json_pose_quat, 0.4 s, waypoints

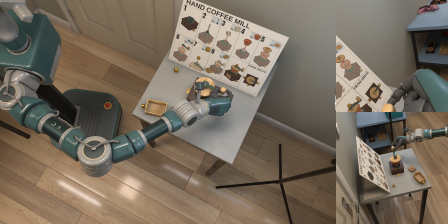R 738 16 176, 11 77 -63, 99 -16 -1, 8, tips 16 32 124, 16 65 125, 7 45 63, -10 42 56, -22 42 51. Base. Camera 612 -424 1283, -6 28 -96, 99 15 -2
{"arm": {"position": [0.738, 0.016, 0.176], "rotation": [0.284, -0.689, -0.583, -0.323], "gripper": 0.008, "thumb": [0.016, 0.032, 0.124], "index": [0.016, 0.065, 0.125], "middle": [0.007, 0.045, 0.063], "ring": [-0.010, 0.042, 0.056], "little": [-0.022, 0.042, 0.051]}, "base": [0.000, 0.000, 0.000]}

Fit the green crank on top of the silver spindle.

{"arm": {"position": [0.740, 0.015, 0.169], "rotation": [0.307, -0.695, -0.572, -0.309], "gripper": 0.000, "thumb": [0.017, 0.049, 0.119], "index": [0.017, 0.048, 0.120], "middle": [0.007, 0.044, 0.063], "ring": [-0.011, 0.043, 0.056], "little": [-0.021, 0.040, 0.053]}, "base": [0.000, 0.000, -0.001]}
